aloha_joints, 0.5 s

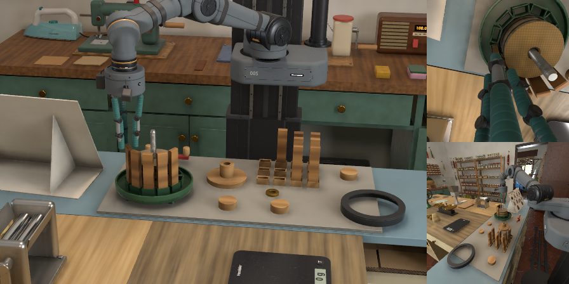R joints -7 50 59 48 -26 87 53, 578 -324 162, 0 -1 -100, -85 52 0, 27. Torso joints 855. Camera 2239 97 894, -91 -11 -40, -12 99 1
[-0.115, 0.870, 1.026, 0.837, -0.446, 1.515, 0.924, 0.21, 0.855]

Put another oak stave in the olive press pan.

[-0.340, 1.086, 0.750, 1.129, -0.436, 1.494, 0.778, 0.25, 0.855]
